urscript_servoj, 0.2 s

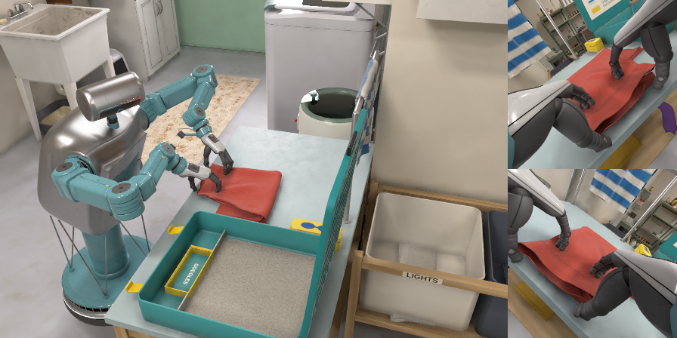R joints 124 25 -94 128 54 -78 102, 518 11 819, 6 23 -97, 98 18 10, 70, tips 15 4 125, 21 89 125, 4 90 125. L joints 133 57 -105 141 58 -63 87, 510 132 819, 6 -22 -97, -98 19 -10, 70, tips 15 -4 124, 21 -89 125, 4 -89 125. Torso joints 70. Base. Camera 1171 -1266 1893, -28 77 -57, 95 32 -4
servoj([2.1591, 0.4415, -1.6367, 2.2348, 0.9435, -1.3546, 1.7868]) # right
rq_move(69) # right
set_thumb([0.015, 0.004, 0.125]) # right
set_index([0.021, 0.089, 0.125]) # right
set_middle([0.004, 0.090, 0.125]) # right
servoj([2.3257, 1.0015, -1.8242, 2.4631, 1.0160, -1.0941, 1.5168]) # left
rq_move(70) # left
set_thumb([0.015, -0.004, 0.124]) # left
set_index([0.021, -0.089, 0.125]) # left
set_middle([0.004, -0.089, 0.125]) # left
set_torso([0.070])
set_base([0.000, 0.000, 0.0000])

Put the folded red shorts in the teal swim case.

servoj([2.1544, 0.4391, -1.6423, 2.2365, 0.9336, -1.3555, 1.7913]) # right
rq_move(72) # right
set_thumb([0.015, 0.005, 0.125]) # right
set_index([0.021, 0.088, 0.125]) # right
set_middle([0.004, 0.088, 0.125]) # right
servoj([2.3184, 1.0019, -1.8285, 2.4675, 0.9995, -1.0941, 1.5246]) # left
rq_move(71) # left
set_thumb([0.015, -0.005, 0.124]) # left
set_index([0.021, -0.088, 0.125]) # left
set_middle([0.004, -0.088, 0.125]) # left
